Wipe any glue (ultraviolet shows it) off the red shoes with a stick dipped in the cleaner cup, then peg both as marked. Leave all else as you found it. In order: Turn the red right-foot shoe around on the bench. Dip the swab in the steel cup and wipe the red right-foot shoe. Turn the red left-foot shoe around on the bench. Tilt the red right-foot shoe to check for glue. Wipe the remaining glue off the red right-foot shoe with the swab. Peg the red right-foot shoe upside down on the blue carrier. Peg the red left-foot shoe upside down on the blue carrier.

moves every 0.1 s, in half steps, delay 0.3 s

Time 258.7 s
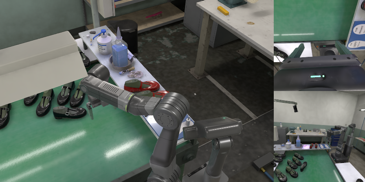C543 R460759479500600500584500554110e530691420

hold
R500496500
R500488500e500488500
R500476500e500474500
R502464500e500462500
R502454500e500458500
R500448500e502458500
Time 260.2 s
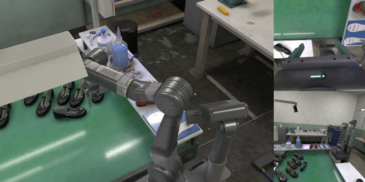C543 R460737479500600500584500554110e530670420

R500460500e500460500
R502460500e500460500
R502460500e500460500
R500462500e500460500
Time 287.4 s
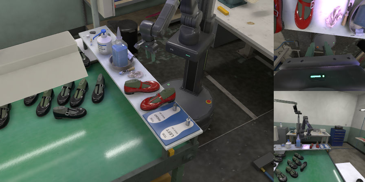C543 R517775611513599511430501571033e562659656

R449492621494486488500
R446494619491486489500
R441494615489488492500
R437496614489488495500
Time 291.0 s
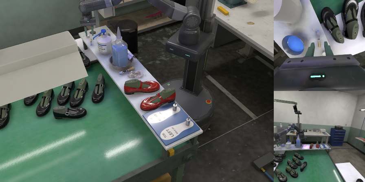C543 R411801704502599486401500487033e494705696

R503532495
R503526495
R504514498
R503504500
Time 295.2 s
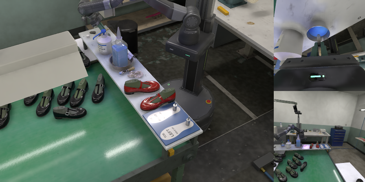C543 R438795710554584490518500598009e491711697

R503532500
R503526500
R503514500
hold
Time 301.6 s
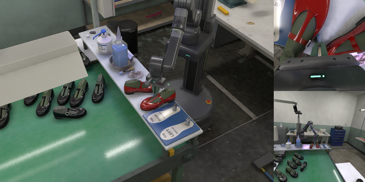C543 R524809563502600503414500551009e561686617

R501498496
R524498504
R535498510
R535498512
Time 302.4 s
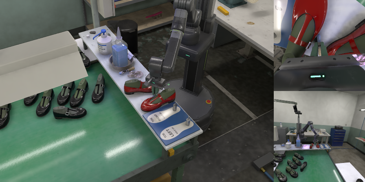C543 R527809562501600503414500551009e562686617

R536496508
R530496509
R511496508
R484498506
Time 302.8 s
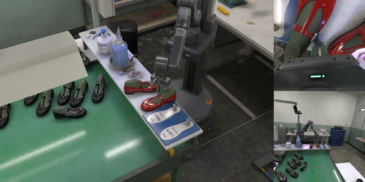C543 R534808564501600503414500551009e567683618

R443502494
R413504481
R420504478
R452500481
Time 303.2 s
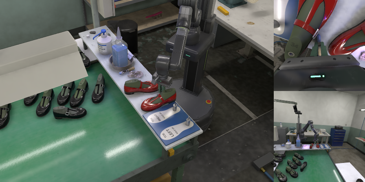C543 R531808564502600503414500551009e564684618

R493496493
R522498503
R535498510
R534498511
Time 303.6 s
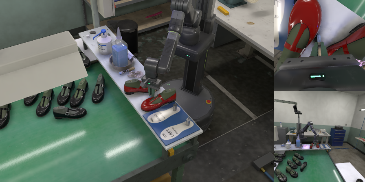C543 R520809560502600503414500551009e558689616

R534498511
R535498510
R535496510
R536496508
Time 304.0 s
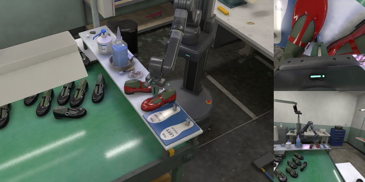C543 R527809562501600503414500551009e562686617

R536496508
R531496507
R521496505
hold
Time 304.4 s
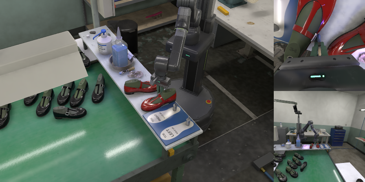C543 R534808564501600503414499551009e567683618

hold
hold
R490500503
R476500503
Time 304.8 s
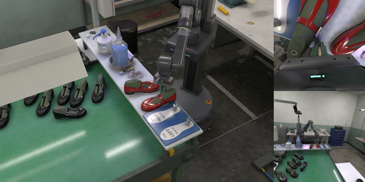C543 R537808564501600503414500551009e568683618

R441502493
R413502481
R420504478
R452500481
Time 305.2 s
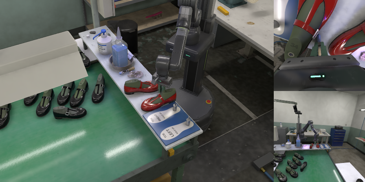C543 R531808564502600503414500551009e565684618

R493496493
R521498505
R535498510
R534498511
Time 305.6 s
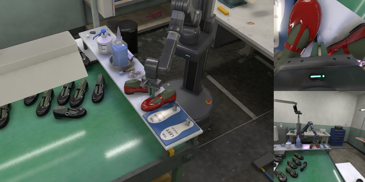C543 R520809560502600503414500551009e558689615

R535498510
R535498510
R535496510
R536496508
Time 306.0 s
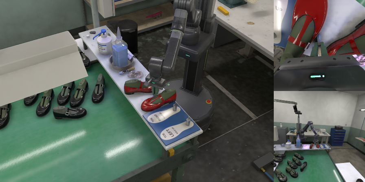C543 R527809562501600503414500551009e562686616

R536496508
R531496507
R511498508
R485498507
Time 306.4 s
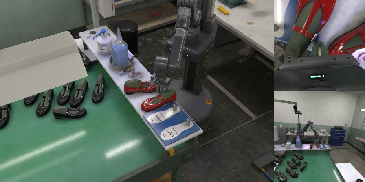C543 R534808564501600503414499551009e567684618

R443502494
R412504480
R421504476
R452498481
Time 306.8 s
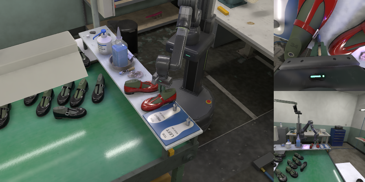C543 R531808564502600503414500551009e565684618

R493496493
R521498505
R535498510
R536498511
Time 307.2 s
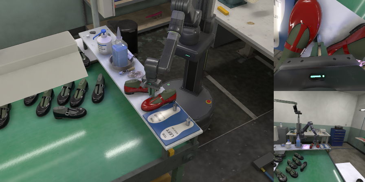C543 R520809560502600503414500551009e558689615

R535498510
R535498510
R535496510
R536496508
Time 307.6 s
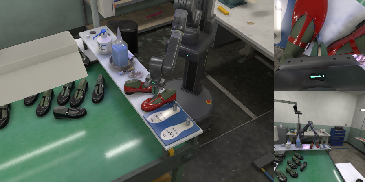C543 R527809562501600503414499551009e562686616

R536496508
R531496507
R514498508
R487500505
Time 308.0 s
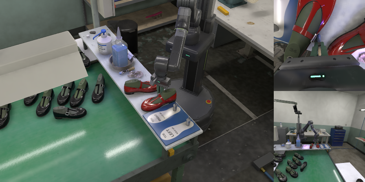C543 R534808564501600503414499551009e567684618

R441502493
R411502481
R420502478
R454500482
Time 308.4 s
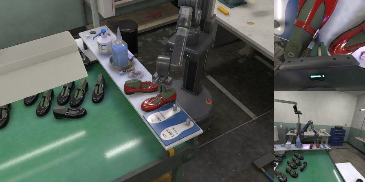C543 R531809563502600503414500551009e565684617

R493498493
R522498503
R535498510
R536498511
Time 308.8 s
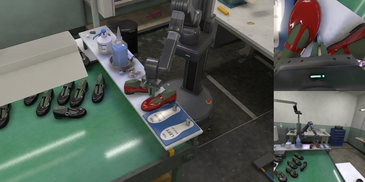C543 R520809560502600503414500551009e558689615

R535498510
R535496510
R536496508
R536496508
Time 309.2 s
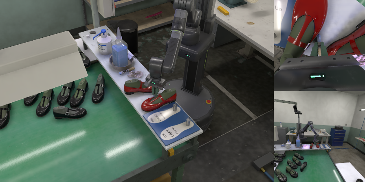C543 R527809562501600503414500551009e562686616

R536496508
R534496507
R521498505
R509498501
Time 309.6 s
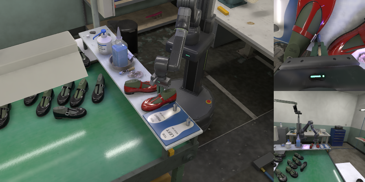C543 R534808564501600503414499551009e567684618

hold
hold
R492498501
R476498503
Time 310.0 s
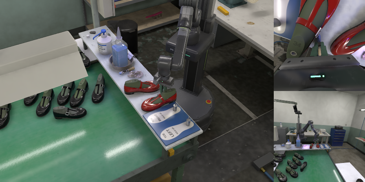C543 R537808564501600503414499551009e568683618

R441502493
R413504481
R420504478
R452500481
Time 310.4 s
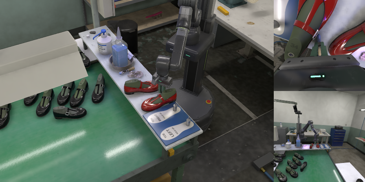C543 R531808563502600503414500551009e565684617

R493496493
R522498503
R535498510
R535498510
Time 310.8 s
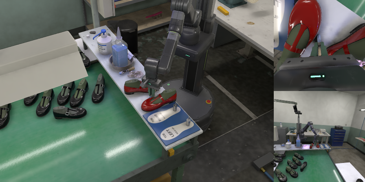C543 R520809559502600503414500551009e559689615

R535498510
R536496508
R536496508
R538496509
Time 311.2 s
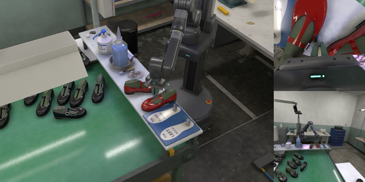C543 R527809561501600503414499551009e562686616

R536496508
R531496507
R514498508
R487500505
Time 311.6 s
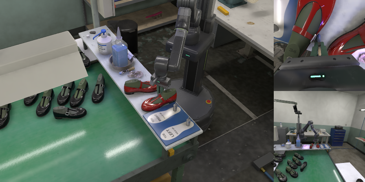C543 R534808563501600503414499551009e567684617

R443502494
R413504481
R421502476
R452498481
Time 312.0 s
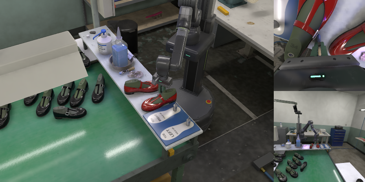C543 R531809563502600503414500551009e565684617

R493496493
R521498505
R535500510
R535500510
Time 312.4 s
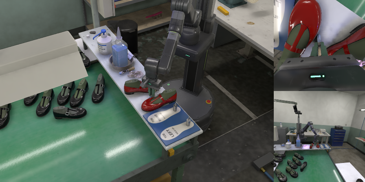C543 R520809559502600503414500551009e559689615

R535498510
R536496508
R536496508
R536496508
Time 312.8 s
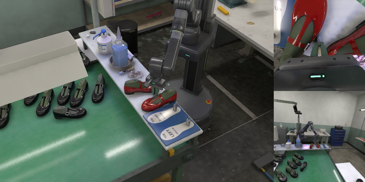C543 R527809561501600503414499551009e562686616

R536496508
R533496509
R514498508
R487498505
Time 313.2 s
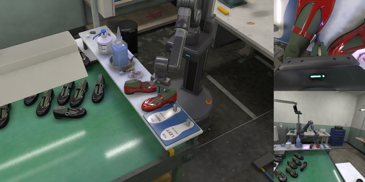C543 R534809563501600503414499551009e567684617

R441500493
R412504480
R421504476
R454500482
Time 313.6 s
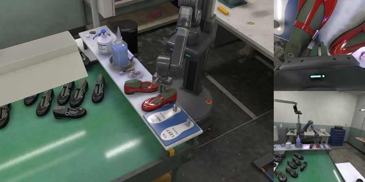C543 R531808563502600503414500551009e565684617

R495496494
R521498505
R533498509
R535498510
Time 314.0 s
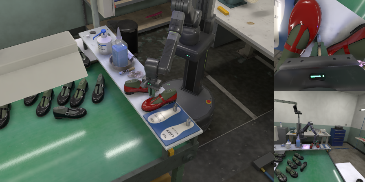C543 R520809559502600503414500551009e559689615

R535498510
R536496508
R538496509
R538496509
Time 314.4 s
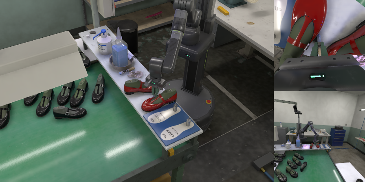C543 R527809561501600503414499551009e562687616

R536496508
R534496507
R522498503
R509498501
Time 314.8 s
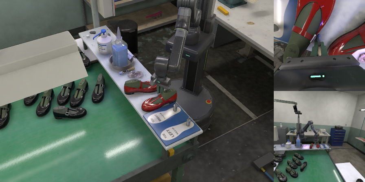C543 R534809563501600503414499551009e567684617

hold
hold
R498484506
R494466515
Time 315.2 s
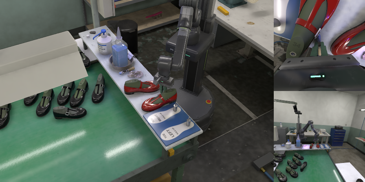C543 R537808564501600503414499551009e568683618

R488444528497500500500
R483432542497502500500
R472422564497498500500
R463420584497494500500
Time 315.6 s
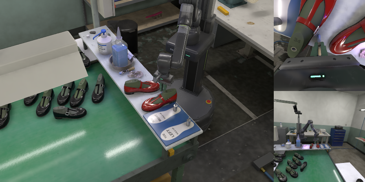C543 R536802567501600502414500551009e568678623

R458422598496492499500
R456428601498490499500
R454434604498488499500
R451438605497488500500
